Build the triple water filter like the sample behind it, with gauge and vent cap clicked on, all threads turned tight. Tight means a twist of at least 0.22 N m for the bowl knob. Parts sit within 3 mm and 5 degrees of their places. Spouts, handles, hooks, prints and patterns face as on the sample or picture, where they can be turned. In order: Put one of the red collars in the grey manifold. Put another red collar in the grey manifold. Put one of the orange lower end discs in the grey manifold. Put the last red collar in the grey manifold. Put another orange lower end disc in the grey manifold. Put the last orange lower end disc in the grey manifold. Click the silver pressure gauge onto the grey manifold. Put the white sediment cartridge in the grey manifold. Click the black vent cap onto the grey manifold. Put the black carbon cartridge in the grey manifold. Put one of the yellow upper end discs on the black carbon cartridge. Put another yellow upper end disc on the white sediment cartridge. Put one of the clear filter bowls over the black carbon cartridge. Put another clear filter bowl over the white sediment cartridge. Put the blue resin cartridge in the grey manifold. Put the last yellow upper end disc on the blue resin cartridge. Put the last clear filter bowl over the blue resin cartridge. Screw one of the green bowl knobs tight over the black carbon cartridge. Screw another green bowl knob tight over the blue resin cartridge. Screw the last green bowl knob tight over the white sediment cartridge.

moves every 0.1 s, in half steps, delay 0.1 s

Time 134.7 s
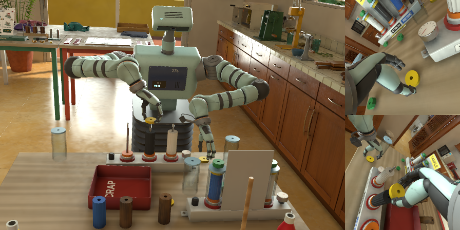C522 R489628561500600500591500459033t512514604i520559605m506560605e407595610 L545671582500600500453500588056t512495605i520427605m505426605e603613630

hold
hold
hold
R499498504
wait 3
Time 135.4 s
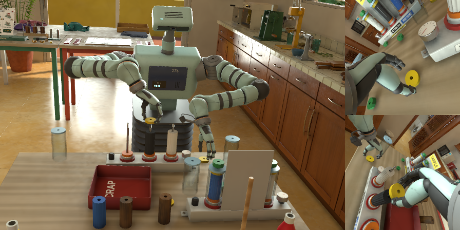C522 R489628561500600500591500459033t512514604i520559605m506560605e407595610 L545671582500600500453500588056t512495605i520427605m505426605e603613630

R499498502
R500500500
R501502498
R500504500
R501504503
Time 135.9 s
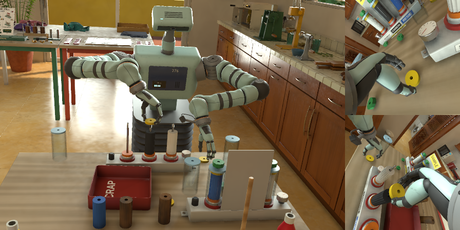C522 R489629561500600500591500459033t512514604i520559605m506560605e407596610 L545671582500600500453500588056t512495605i520427605m505426605e603613630

R500504504
R500504504
R499504502
R499502502
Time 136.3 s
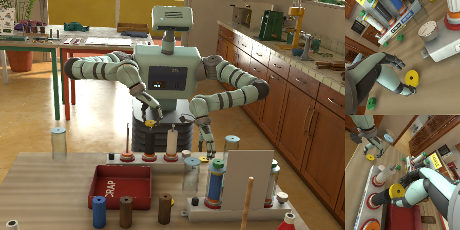C522 R489631561500600500591500459033t512514604i520559605m506560605e407597610 L545671582500600500453500588056t512495605i520427605m505426605e603613630

hold
R501498503
hold
hold
R499514502t503519496i498490498 L499510502
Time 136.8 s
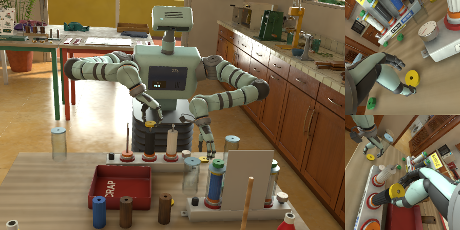C522 R489631561500600500591500459033t512514604i520559605m506560605e407597610 L545671582500600500453500588056t512495605i520427605m505426605e603613630

R499528502e501512498 L499520502t500498500i500503500m500503500
R501528503 L499522502t500496500i500506500m500505500
R501522503t502514498i499492498m500493498 L500520500t500496500
Rt500505499i500497499m500498499 L499512502t500496500i500505500m500505500
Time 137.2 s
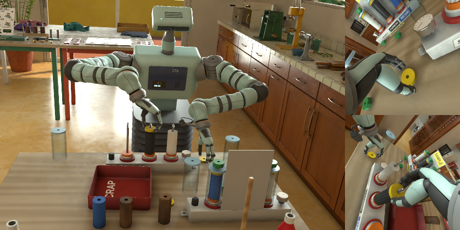C522 R489638561500600500591500459033t514514605i520560605m506560605e407600610 L545677582500600500453500588049t512492605i520432605m505430605e602616630

R499500504t499500500i500501500m500501500 Lt500496500i500505500m500505500
Rt499499500i500502500m500502500 Lt500496500i500505500
Rt499498500i500502500m500502500 L501500503t500496500i500505500m500505500
Rt500498500i500502500m500502500 Lt500496500i500505500m500505500
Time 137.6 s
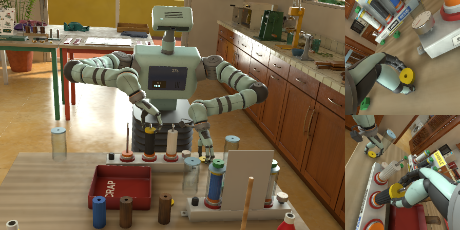C522 R489638561500600500591500459038t513512605i520562605m506563605e407600610 L545677582500600500453500588042t512490605i520437605m505435605e602617630

Rt500495500i500507500m500506500 Lt500495500i500505500
Rt500492500i500511500m500511500 Li500505500m500505500
Rt500494500m500509500 Lt501500500i500501500m500505500
Rt500497500
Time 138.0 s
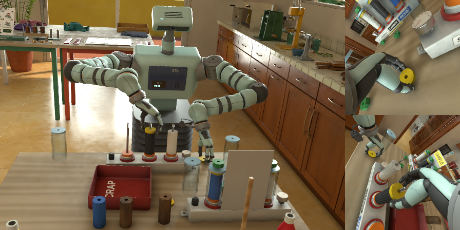C522 R489638561500600500591500459054t513505605i520571605m506572605e407600610 L545677582500600500453500588037t512489605i520440606m505440605e602617630

Lt501493499i500503499m500501499
R501496503 Lt501483497i499507498m500505498
Lt502474494i499511497m500509496
Lt502474494i498512497m500510496
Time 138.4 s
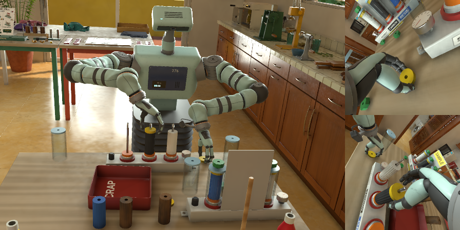C522 R489638561500600500591500459056t513505605i520573605m506573605e407600610 L545677582500600500453500588034t513487604i520441605m505440605e602617630

Lt502474494i498513497m500511496
hold
hold
hold
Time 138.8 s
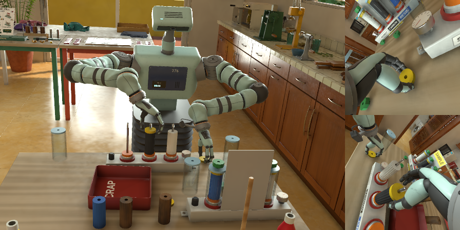C522 R489638561500600500591500459056t513505605i520573605m506573605e407600610 L545677582500600500453500588033t513487604i520441605m505441604e602617630

R501494503
R500478500500502500500
R501460498503508499500t500498500i500503500m500503500 L499494502
R502458490508518495500t500493500i500507500m500507500 L496472499
R501464479511526493500 L491446496t501478495i499511497m500510497
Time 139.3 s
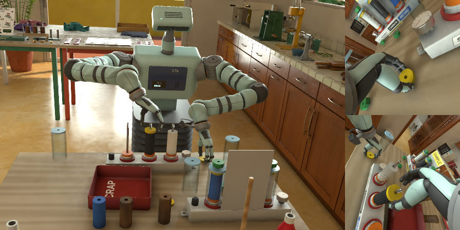C522 R489633560501600502589500455058t513504605i520575605m506575605e407597610 L545676582500600500453500588033t512487604i520441605m505441604e602615630

R500470470512530492500 L476422491t501482497i499509498m500508498
R500478466512532490500 L459408483
R500484461512532490500 L449406477
R498490459511532489500 L444406473
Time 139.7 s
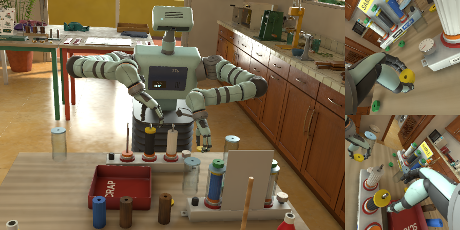C522 R489627552511599512574500433070t513498605i520580605m506580605e411594608 L537656578500600500453500588034t512487604i520441605m505440605e595604625

R500492460511532489500 L443410475
R501494462509532488500 L441412474
R501498462507532488500 L440412471t502481496m500509497
R501500462507532488500 L438416472t502478495i498511498m500510497
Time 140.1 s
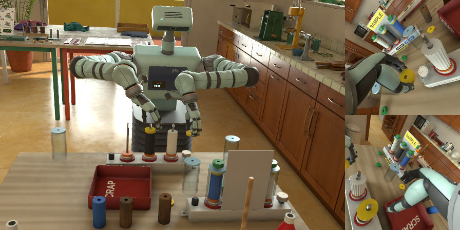C522 R490626543522596516558500419070t513498605i520580605m506580605e415594607 L525639572500600500453500588034t512487605i520441605m505440605e582592620

R500502461507532486500 L436426472t502476494i498512497m500511496
R501506462506532485500 L438440471t502475494m500512496
R501510464503532486500 L458478480
R502514467503530486500 L481512493
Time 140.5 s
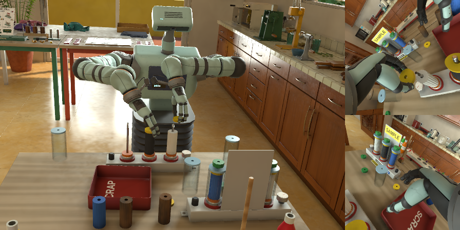C522 R490628534536592514536500407070t513498605i520580605m506580605e418596605 L511625565500600501453500588033t512486604i520441605m505440605e567586618

R503520474503530486500e510508497 L496516499t502478495i499511497m499510497
R503524480503528486500 Lt502482497i499509498m499508498
R502520490500522489500
R500514500498514493500
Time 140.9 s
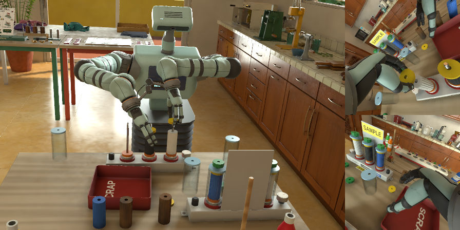C522 R491633528548588508515501401070t513498605i520580605m506580605e418597605 L510628564500600500453500588033t512487604i521441605m505440605e566588618

R499504502
R501500503500502500500
hold
hold
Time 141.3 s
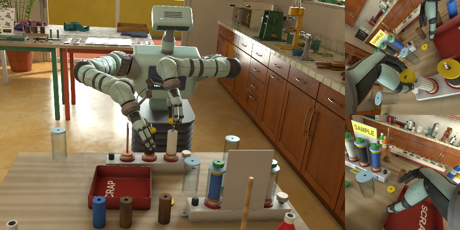C522 R491635527550586505511500401070t513498605i520580605m506580605e418598605 L510628564500600500453500588034t512487605i521441605m505440605e566588618

hold
hold
L500496504
R502496505
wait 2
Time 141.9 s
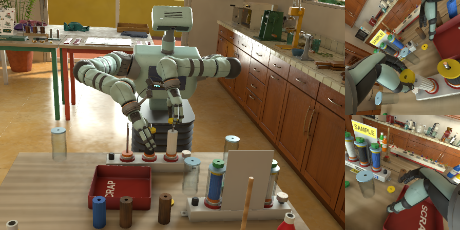C522 R491635527550587505511500401070t513498605i520580605m506580605e418597605 L510628564500600500453500588034t512487605i521441605m505440605e566587618

R501496503
hold
L501498503
L500500500
L500502500t503482496
L501504503
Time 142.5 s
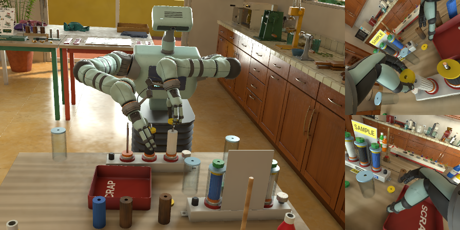C522 R491635527550587505511500401070t513498605i520580605m506580605e418597605 L509629563500600500453500588034t512487605i521441605m505440605e566588618

L501504503
L501504503
L503504503
L503504503
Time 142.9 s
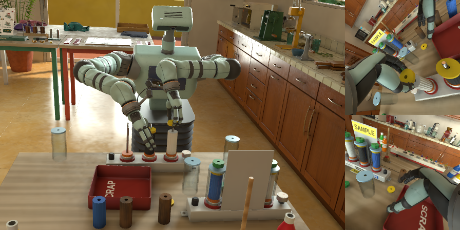C522 R491635527550587505511500401070t513498605i520580605m506580605e418597605 L510630563500600500453500588034t513487604i521441606m505440605e566589618

L501502503
L501500503
hold
hold
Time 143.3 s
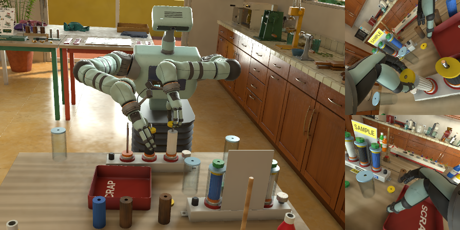C522 R491635527550587505511500401070t513498605i520580605m506580605e418597605 L510631563500600500453500588034t513487604i521441606m505440605e566589618

L501512503
L501526503
L501526503
L500520504t501487498i498507498m500507498
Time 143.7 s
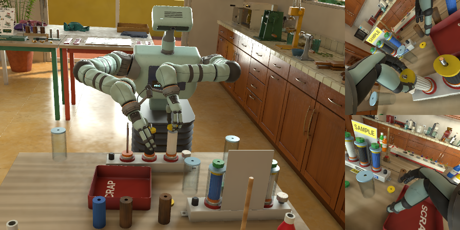C522 R491635527550587505511500401070t513498605i520580605m506580605e418598605 L510636563500600500453500588034t513487604i521441606m505440605e566592617

L500510504t500495500i499502500m500502500
Lt500501500i500499500m500499500
Lt500501500i501499500
Lt500501500i501498500m500498500
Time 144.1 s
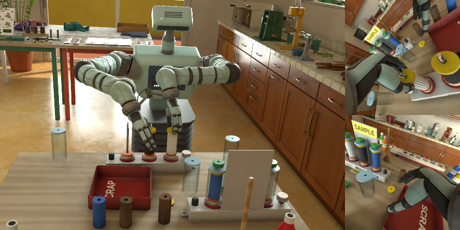C522 R491634527550587505511500401070t513498605i520580605m506580605e418597605 L509637563500600500453500588037t513489605i521439606m505439605e566593617

Lt500502500i500498500m500498500
Lt500505500i500493500m500493500
Lt500509500i499487500m500488500
Lt500506500i499489500
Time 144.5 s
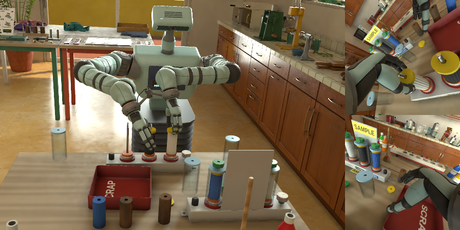C522 R491635527550587505511500401070t513498605i520580605m506580605e418598605 L509638563500600500453500588048t513493605i521433606m505432606e566593617

Lt500502500m501494500
hold
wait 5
R505494504 L503492503
R523490500 L509470504500498500500
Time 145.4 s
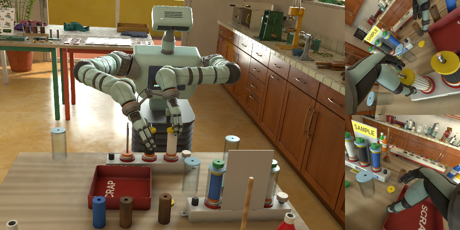C522 R491634527550587505511500401070t513498605i520580605m506580605e418597605 L509638563500600500453500588057t513495605i520426606m506427606e566593617

R546486496 L521450506500496500500t500503500i500497500m500496500
R570488494 L556456510500492500500t500507500i500493500m500493500e543484510
R590492493 L591470515500490500500
R600498490 L609484517500488500500
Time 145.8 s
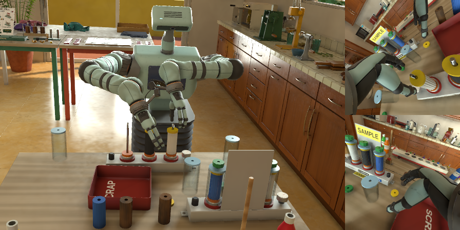C522 R503633526550587506511500401070t513498605i520580605m506580605e431597602 L518629565500600500449500586065t513499605i520422606m506422606e576588620

R599506492 L613496519500486500500
R588518494 L611502518500488500500
R570530494 L606508518503488499500
R541536498 L604514518503486499500e572520536
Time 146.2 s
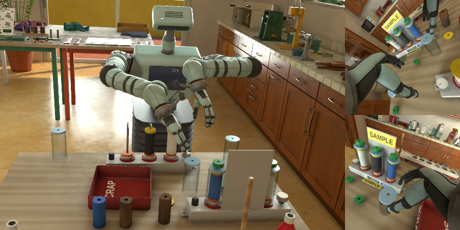C522 R523636524549587506511500401070t513498605i520580605m506580605e452601601 L543629569499600499441500581070t513502605i520419606m506420606e596587628

R514532503 L603520517501486498500
R499518504 L596530517501488498500
L582536516500490500500
L552540511500492500500
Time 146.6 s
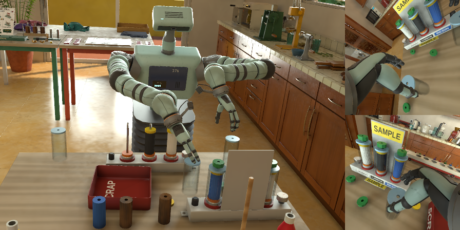C522 R527642523550587505511500401070t513498605i520580605m506580605e454604601 L565636572500600500434500575070t513502605i520419606m506420606e610592638

L521536506
R497498503 L504520501501498498500
L497504501
hold
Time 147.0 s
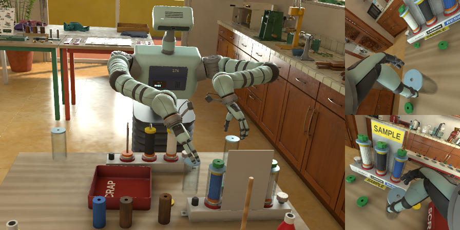C522 R527642523550587505511500401070t513498605i520580605m506580605e454604601 L570642573500600500431500573070t513502605i520419606m506420606e612595638

hold
hold
hold
R496496505 L496496500
R493496506
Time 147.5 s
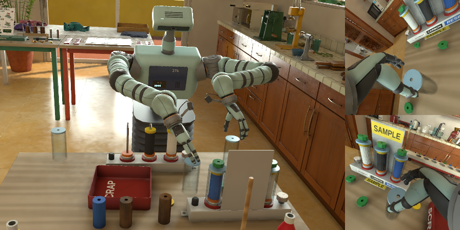C522 R527642523550587505511500401070t513498605i520580605m506580605e454604601 L570642573500600500431500573070t513502605i520419606m506420606e612595638

hold
hold
L497496501
hold
R499506504
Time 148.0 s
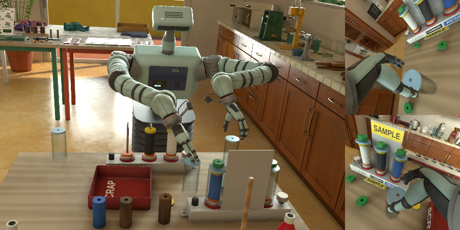C522 R527642523550587505511500401070t513498605i520580605m506580605e453604601 L570642573500600500431500573070t513502605i520419606m506420606e611595638

R499522504
R499532504t500505500i500495500m500495500
R499532504e512516502
R498522506i500495500m500495500
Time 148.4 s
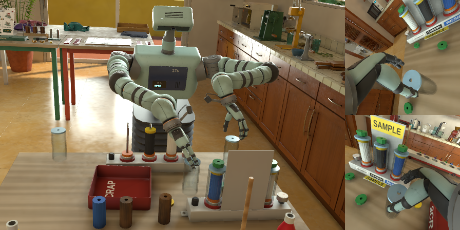C522 R527648523550587505511500401065t513500605i520578605m506578605e454607601 L570642573500600500431500573070t513502605i520419606m506420606e611595638

R498506506t500504500i500495500m500495500 L499496504
R498498506t500504500i500495500m500495500
Rt500504500i500495500m500495500
Rt500504500i500495500m500495500
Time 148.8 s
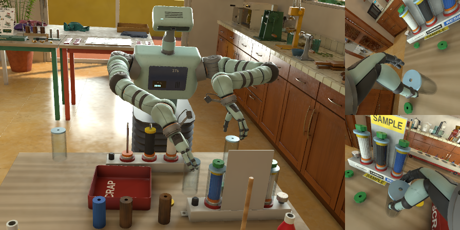C522 R527650523550587505511500401054t513505605i520571605m506572605e454607601 L570642573500600500431500573070t513502605i520419606m506420606e611595638

Rt500504500i500495500m499500500
Rt500499500i499500500m500499500
Rt500509500i499496500m500495499
Rt501519498i499492499m500490498
Rt501526496i499488498m500487497
